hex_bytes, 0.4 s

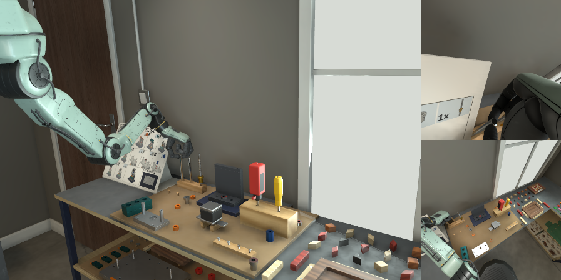R -160 493 1548, 0 100 0, 100 0 1, 0, tips 22 42 128, 25 67 130, 8 53 76, -13 50 68. Base. Camera 641, -1 26 97, 100 6 0

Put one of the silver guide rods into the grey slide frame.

79A8196A87F27F982BFFF800800800800800800800800800800800800800800800
